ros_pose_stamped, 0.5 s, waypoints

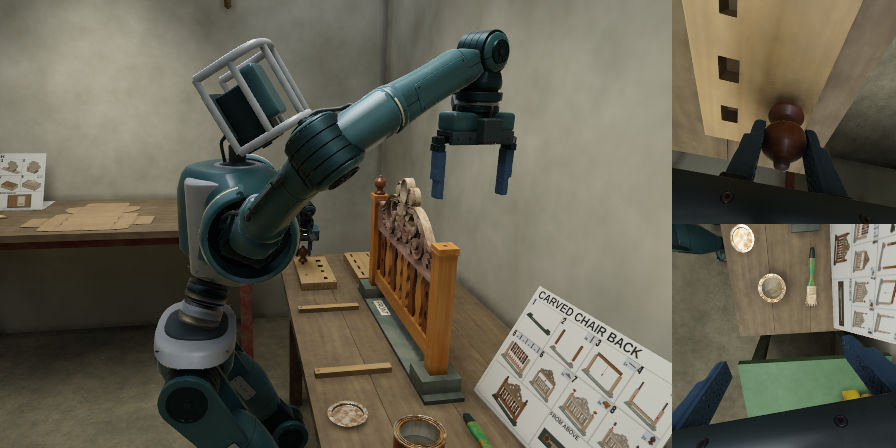R 400 -369 1261, 0 0 -100, 99 17 0, 110. L 262 758 778, 0 34 -94, -100 -1 0, 37. Base. Camera 42 -1113 1419, 18 95 -27, 98 -18 2
right_pose: {position: {x: 0.3999, y: -0.3691, z: 1.2613}, orientation: {x: 0.645, y: 0.764, z: 0.000, w: 0.001}}
right_gripper: {position: 0.1099}
left_pose: {position: {x: 0.2624, y: 0.7576, z: 0.7781}, orientation: {x: -0.699, y: 0.694, z: 0.122, w: 0.120}}
left_gripper: {position: 0.0365}
base: {forward: 0.0000, left: 0.0000, turn_left: 0.000}

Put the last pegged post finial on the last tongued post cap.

right_pose: {position: {x: 0.3997, y: -0.3693, z: 1.2611}, orientation: {x: 0.645, y: 0.764, z: 0.000, w: 0.001}}
left_pose: {position: {x: 0.3006, y: 0.6394, z: 0.8754}, orientation: {x: -0.486, y: 0.856, z: 0.086, w: 0.151}}
left_gripper: {position: 0.0275}
base: {forward: -0.0002, left: 0.0003, turn_left: 0.000}
